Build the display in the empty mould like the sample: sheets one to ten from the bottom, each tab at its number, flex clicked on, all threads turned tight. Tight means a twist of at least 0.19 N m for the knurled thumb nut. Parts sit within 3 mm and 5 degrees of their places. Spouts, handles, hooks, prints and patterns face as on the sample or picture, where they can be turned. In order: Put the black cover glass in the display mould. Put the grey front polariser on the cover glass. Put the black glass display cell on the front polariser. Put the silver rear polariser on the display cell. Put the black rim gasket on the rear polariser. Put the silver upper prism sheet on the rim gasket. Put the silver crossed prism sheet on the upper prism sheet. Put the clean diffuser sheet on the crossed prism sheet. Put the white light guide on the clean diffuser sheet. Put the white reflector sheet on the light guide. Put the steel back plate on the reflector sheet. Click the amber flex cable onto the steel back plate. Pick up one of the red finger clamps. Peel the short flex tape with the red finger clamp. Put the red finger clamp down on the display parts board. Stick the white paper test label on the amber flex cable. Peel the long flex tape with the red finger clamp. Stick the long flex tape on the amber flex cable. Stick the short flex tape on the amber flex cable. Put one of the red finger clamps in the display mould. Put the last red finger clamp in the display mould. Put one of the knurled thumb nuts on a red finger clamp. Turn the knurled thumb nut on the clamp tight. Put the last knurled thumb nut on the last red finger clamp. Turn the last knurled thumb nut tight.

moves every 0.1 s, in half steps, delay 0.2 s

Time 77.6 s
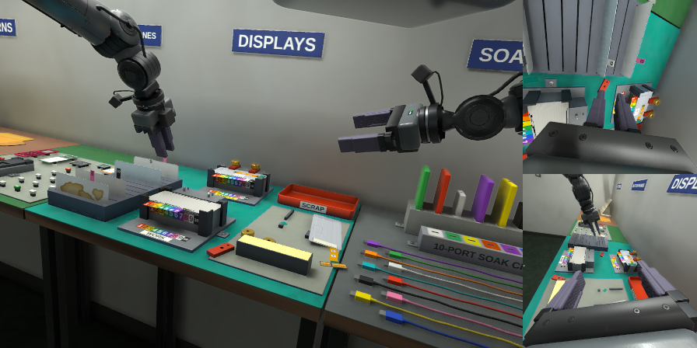C515 R542517412420526554543462582094e659463347 L440546459516590539535457583020e387457370

L479504567480500509500
L486502545485500506500
L493502522491500504500
L496502507
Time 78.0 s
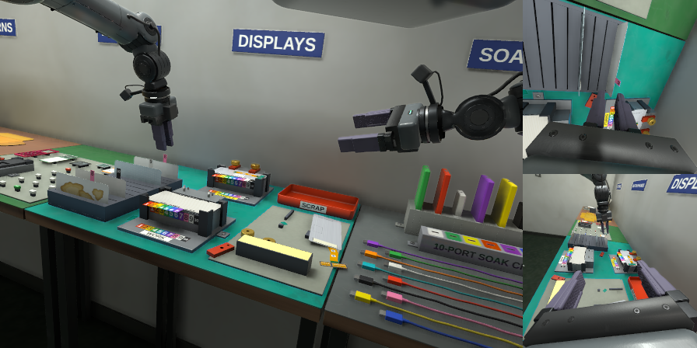C515 R542517412420526554543462582094e659463347 L435547476510597524537474589020e395464393

L499502502
hold
hold
hold
L501506504491500504500
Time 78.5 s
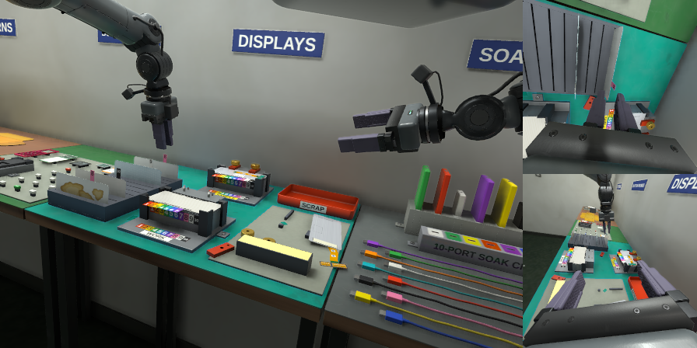C515 R542517412420526554543462582094e659463347 L434547478509597521537477590020e398464398

L504512507481502509500
L508514515476502510500e542490572
L505518513472500511500e553482584
L503522514474500510500e558484579
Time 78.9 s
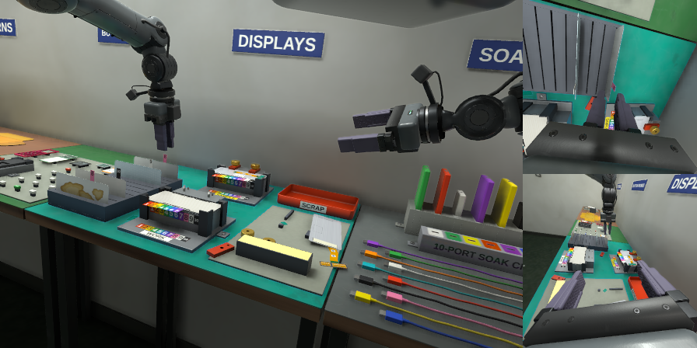C515 R542517412420526554543462582094e659463347 L435548479506599515538484591020e401465404

L504530509478500510500e557488564
L500534502487500507500e538492540
L500534500e518498516
L497524497e505500505
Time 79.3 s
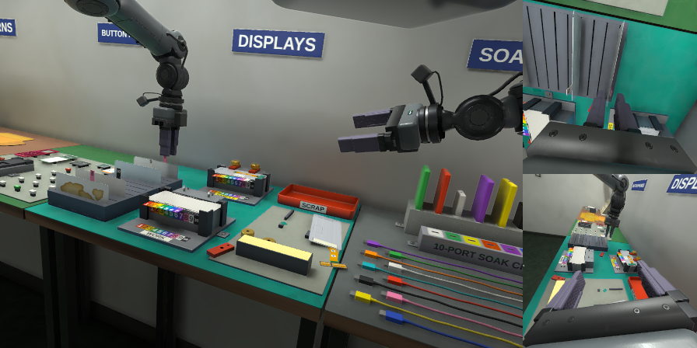C515 R542517412420526554543462582094e659463347 L436555482498600494539506592020e413461420

hold
hold
L500498502500500500480
hold
hold
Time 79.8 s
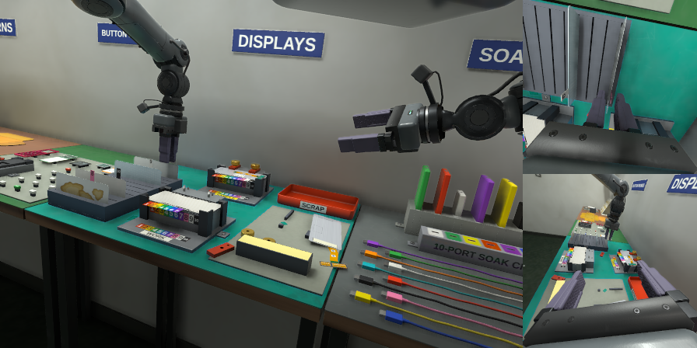C515 R542517412420526554543462582094e659463347 L435559481497600494539507592020e416461422

hold
hold
hold
hold
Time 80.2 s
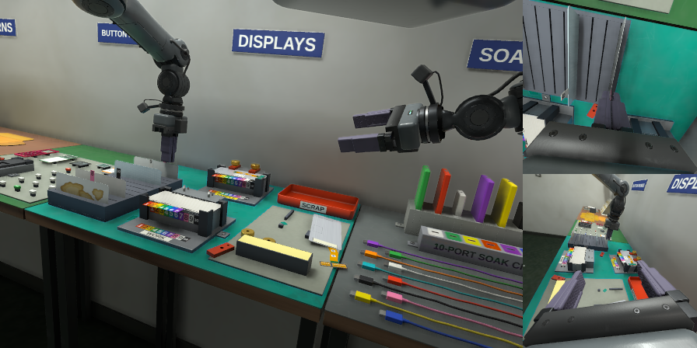C515 R542517412420526554543462582094e659463347 L435559481497600494539507592000e416461423

hold
L500466502502500500500e485474499
L500430502504500499500e467442491
L498412492515500494500e437438462
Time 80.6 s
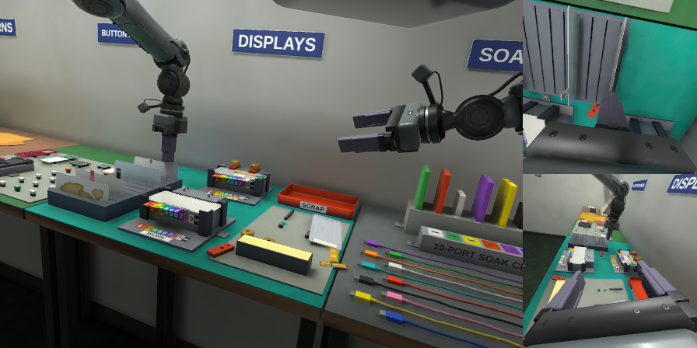C515 R542517412420526554543462582094e659463347 L436558481497600494539507592000e416461423

L498412476526500488500e413452420
L499418463531500484500
L503426462535500483500
L514454449536500485500
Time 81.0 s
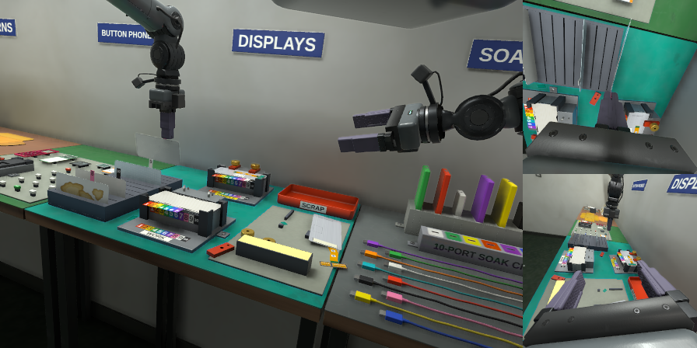C515 R542517412420526554543462582094e659463347 L435541479502600505539494592000e403449414

L523482435534500486500
L529502425533500484500
L532510420535500483500
L533514416536502485500
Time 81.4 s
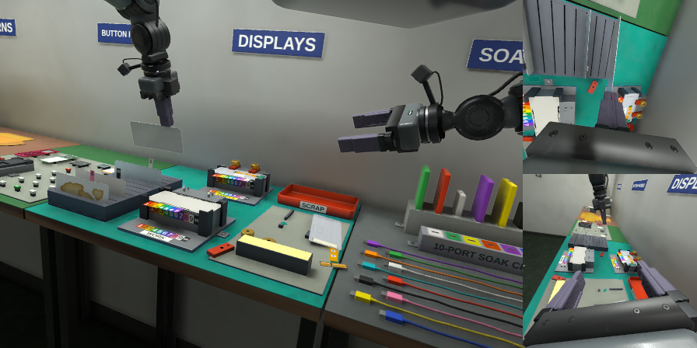C515 R542517412420526554543462582094e659463347 L439530466514593534536463586000e388446388

L533514416536502485500
L534512418535500483500
L532512418535500483500
L531512416537500485500
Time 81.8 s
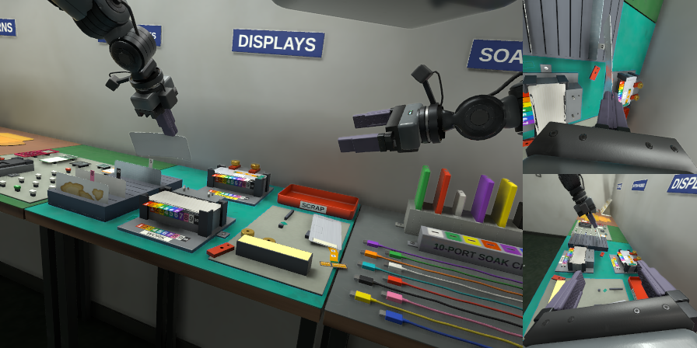C515 R542517412420526554543462582094e659463347 L446533448524579557530438572000e384443361

L531512414537500485500
L529512415536500485500
L527514417536500487500
L531522423536500487500
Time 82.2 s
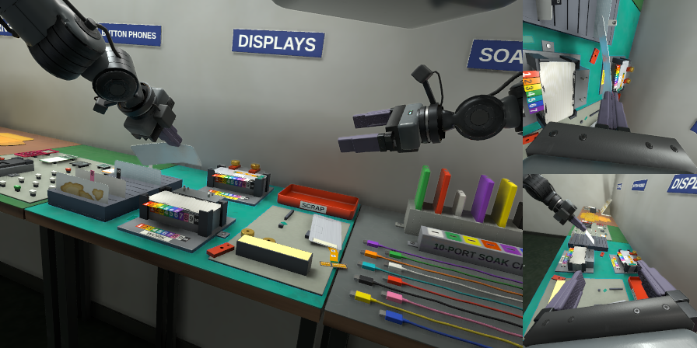C515 R542517412420526554543462582094e659463347 L453535429532558575521418553000e384441349

L535534432536502487500
L539552447537502485500
L540564462536500485500
L537560475530500487500e561616489
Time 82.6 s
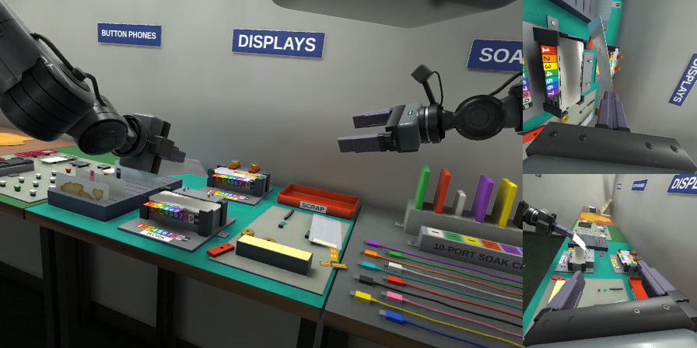C515 R542517412420526554543462582094e659463347 L460540414537532587512405529000e387456352

L529548483522500490500e555582472
L512528491e534544479
L504510499504500499500
hold
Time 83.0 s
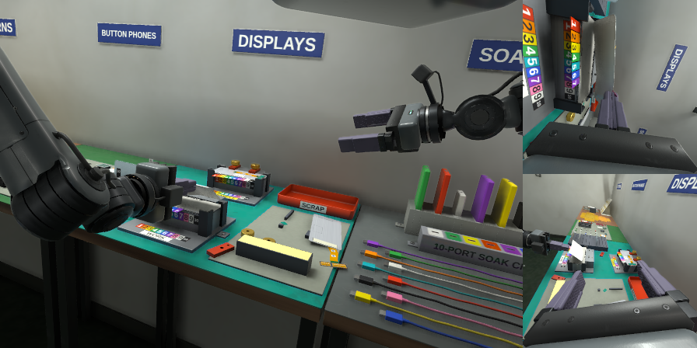C515 R542517412420526554543462582094e659463347 L467552408539510592504401510000e399481350

hold
L500522500e508510492
L498542500e521524483
L502542500e524524480
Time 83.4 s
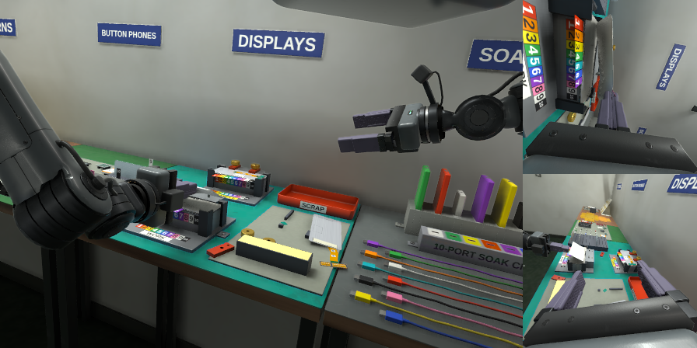C515 R542517412420526554543462582094e659463347 L467552409539509592504400509000e401483350

L502532500e520516481
L500526500e517514484
L498524499498500500520e514512488
L500514500
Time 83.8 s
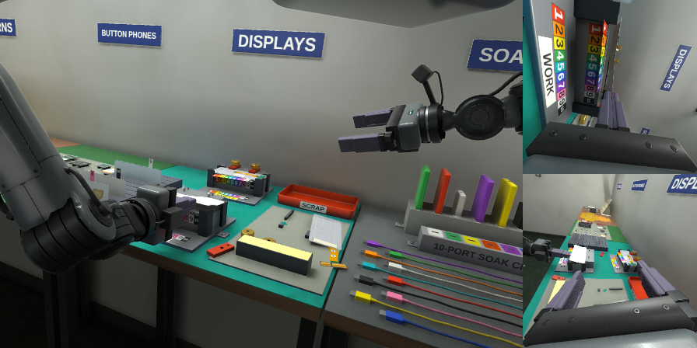C515 R542517412420526554543462582094e659463347 L467561409539509592504400509000e406488346

hold
hold
hold
L498500500500500500500
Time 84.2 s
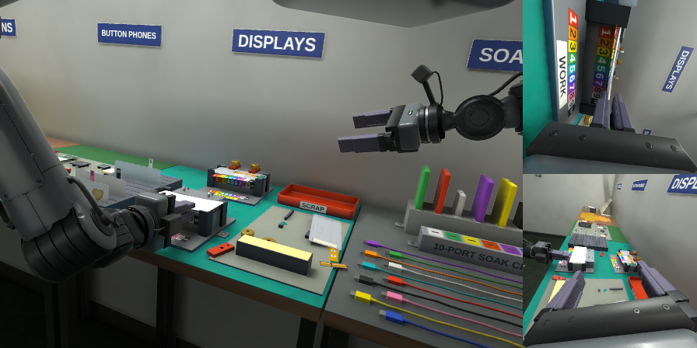C515 R542517412420526554543462582094e659463347 L466564408538510592504400509016e408490344

hold
hold
L490490478497500503500e487480480
L480480462489500505500e469456475
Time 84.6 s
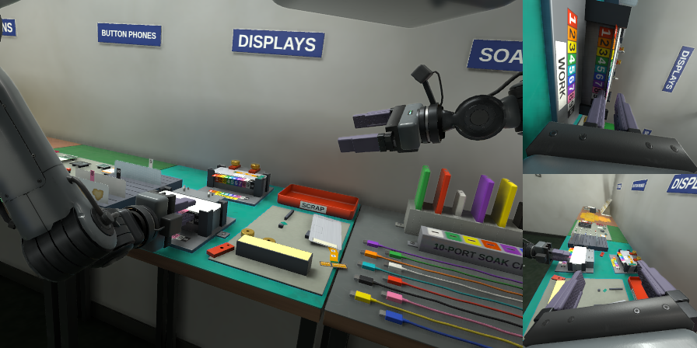C515 R542517412420526554543462582094e659463347 L466564409538510592504400509020e408490344

L478470470479500507500
L484458494472500511500
L487452505468500514500
L484454504468500514500
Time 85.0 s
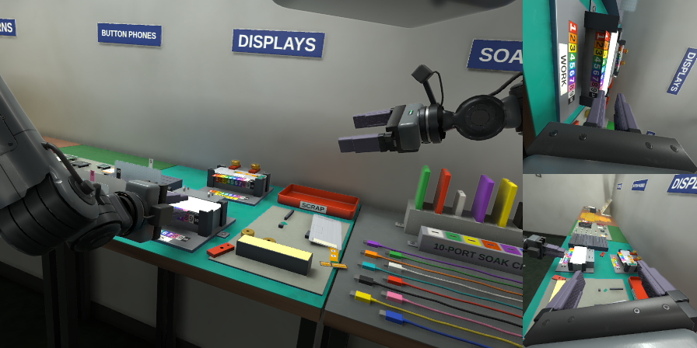C515 R542517412420526554543462582094e659463347 L463560403538519591507402518020e401481341

L483458508468500514500
L481462517468502514500
L477468532468502512500
L472476544468500512500
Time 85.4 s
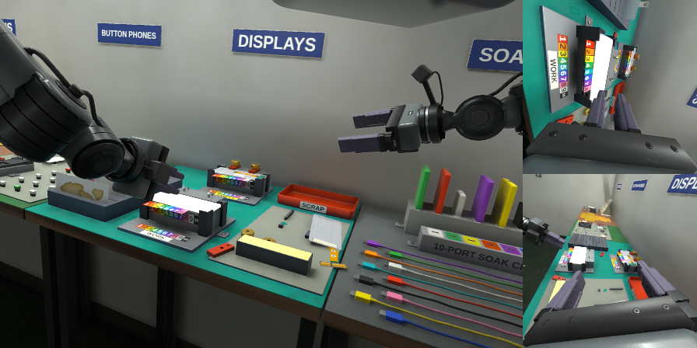C515 R542517412420526554543462582094e659463347 L460550404534545583517411541020e390461344

L466488562468500512500
L461498577468500512500
L457502586468500514500
L455504587468502514500
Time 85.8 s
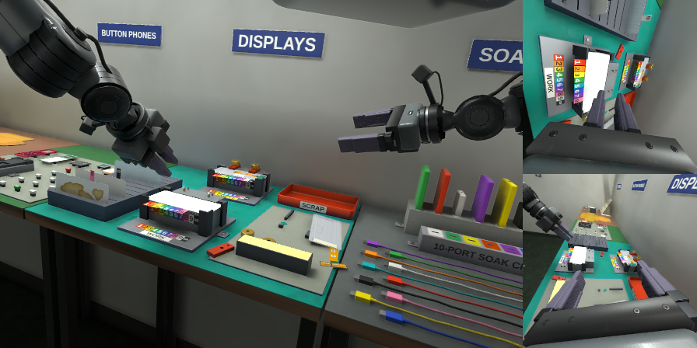C515 R542517412420526554543462582094e659463347 L453545416528569567526428564020e385444347

L455506585468502514500
L452506584468500514500
L454504583468500512500
L454504583468500512500
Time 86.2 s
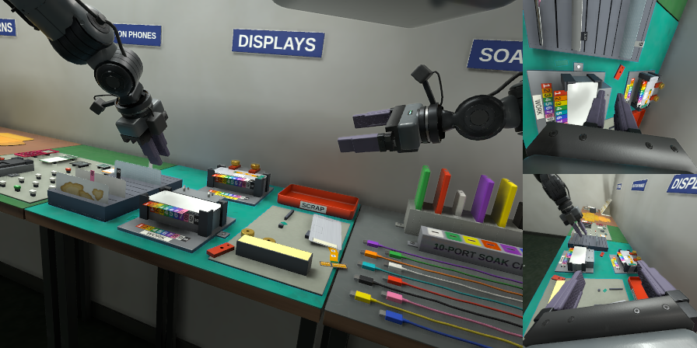C515 R542517412420526554543462582094e659463347 L444545434521583551532444576020e384444353

L457504578468500514500
L463504569472500511500e526548601
L476504547479500507500e521526577
L487504524487502505500
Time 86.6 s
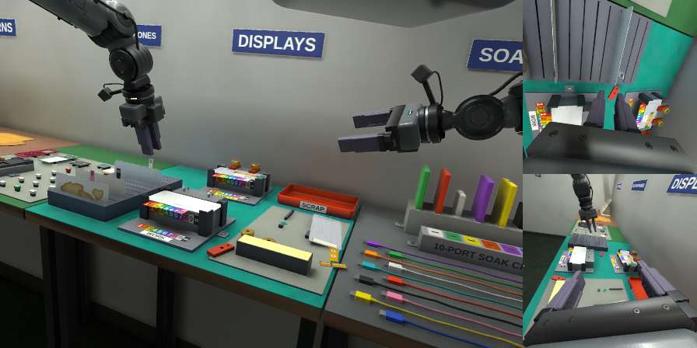C515 R542517412420526554543462582094e659463347 L432545455512595529536468588020e387458370

hold
L500502500
hold
hold
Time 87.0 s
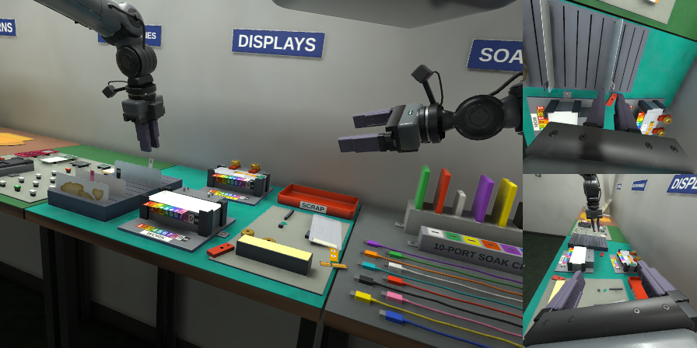C515 R542517412420526554543462582094e659463347 L430546460509597521538477590020e390461381

hold
L502506501491500504500
L503512505481500509500
L505514513476500510500e529512571
L503518512472498511500e537502584
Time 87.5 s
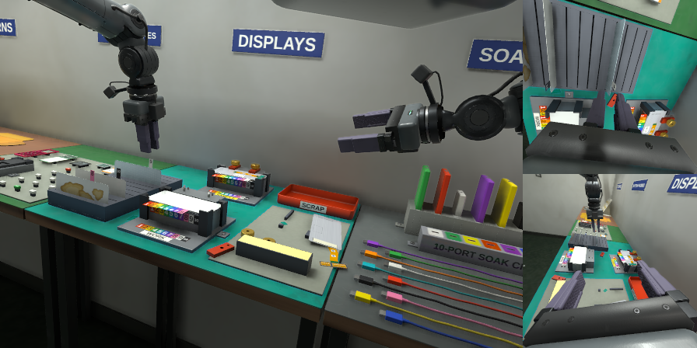C515 R542517412420526554543462582094e659463347 L430546459508598519538480590020e391462383

L502524510474500510500e538498581
L502530508478500510500e537500567
L499534502487500507500e525498543
L500534500e511496520
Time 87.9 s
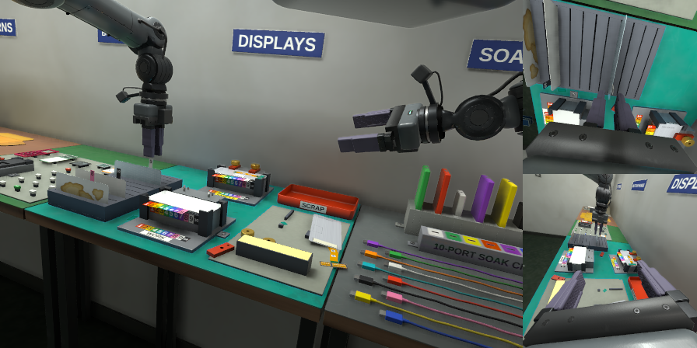C515 R542517412420526554543462582094e659463347 L431552462499600497539503592020e399463400

L498522499e501496506
L500508498
hold
L500500500500500500480
